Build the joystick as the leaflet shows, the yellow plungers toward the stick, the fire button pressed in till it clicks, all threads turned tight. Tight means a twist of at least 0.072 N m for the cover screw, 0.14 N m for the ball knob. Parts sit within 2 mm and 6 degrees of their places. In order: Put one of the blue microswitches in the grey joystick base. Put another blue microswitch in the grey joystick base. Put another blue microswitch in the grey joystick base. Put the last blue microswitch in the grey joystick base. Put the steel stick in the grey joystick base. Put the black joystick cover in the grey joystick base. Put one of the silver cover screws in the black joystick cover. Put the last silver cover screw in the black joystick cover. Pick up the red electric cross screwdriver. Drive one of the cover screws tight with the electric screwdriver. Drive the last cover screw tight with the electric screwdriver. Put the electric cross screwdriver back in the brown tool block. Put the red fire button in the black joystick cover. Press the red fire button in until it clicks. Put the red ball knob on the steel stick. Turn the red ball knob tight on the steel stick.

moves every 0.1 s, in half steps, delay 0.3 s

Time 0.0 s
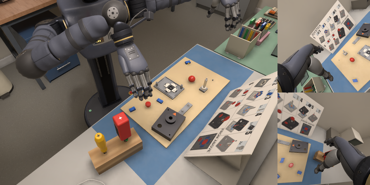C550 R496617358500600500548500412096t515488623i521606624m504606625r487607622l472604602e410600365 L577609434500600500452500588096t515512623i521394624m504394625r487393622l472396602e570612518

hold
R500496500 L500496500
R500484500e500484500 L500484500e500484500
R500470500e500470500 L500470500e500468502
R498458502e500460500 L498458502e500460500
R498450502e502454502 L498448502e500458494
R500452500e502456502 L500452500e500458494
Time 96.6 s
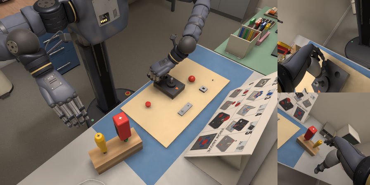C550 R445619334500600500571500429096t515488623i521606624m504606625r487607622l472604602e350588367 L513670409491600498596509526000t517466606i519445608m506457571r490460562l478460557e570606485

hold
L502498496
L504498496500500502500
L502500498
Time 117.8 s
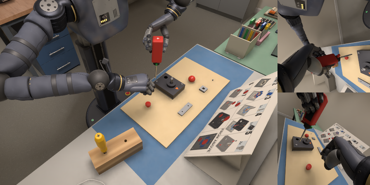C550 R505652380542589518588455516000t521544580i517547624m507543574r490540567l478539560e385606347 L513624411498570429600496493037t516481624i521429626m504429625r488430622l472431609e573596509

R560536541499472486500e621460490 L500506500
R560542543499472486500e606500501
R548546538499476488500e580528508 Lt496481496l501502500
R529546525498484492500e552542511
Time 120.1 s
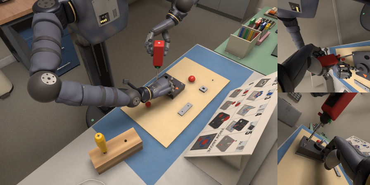C550 R526672396549581532568441544000t521544580i517548625m507543574r490540567l478539560e426604344 L514631412496571430600496491037t515481624i521429625m504429625r488429622l472431609e572600513

Ri500502500
hold
hold
Ri500499500 Lt499475494i499511498m501506498
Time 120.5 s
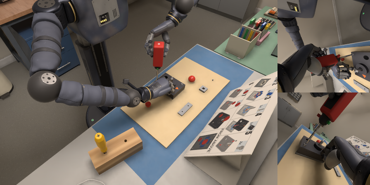C550 R526672396549581532568441544000t521544580i517549625m507543574r490540567l478539560e426604344 L514632412497571429600496491037t515481624i521429625m504429625r488429622l472431610e572600513

L502506500t501462487i499519495m501510496r500505499l500503499
Ri500498500 L502508500t503455482i499523493m501512495r500506499
L502508500t503453480i500524492m500514495
Ri500499500 L502510498l501503500
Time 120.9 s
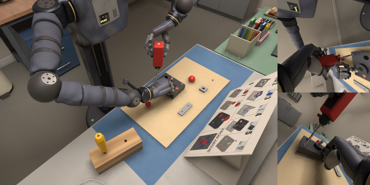C550 R526672396550581532568441544000t521544580i517550625m507543574r490540567l478539560e426604344 L514632412496571429600496491037t515481624i521429625m504429625r488429622l472431610e572600513

Ri500498499 L500512498r501506498
Lt504454481r501507498l502504500
L502512500
Ri500499500
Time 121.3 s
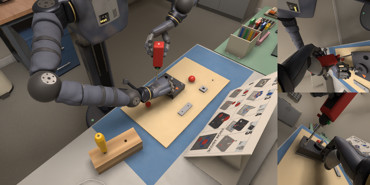C550 R526672396550581532568441544000t521544580i517549625m507543574r490540567l478539560e426604344 L514632412497570429600496491036t514480624i521430625m504430625r487430622l471431609e572600513

hold
Ri500501500
Ri500499500 L502512498
Ri500499500
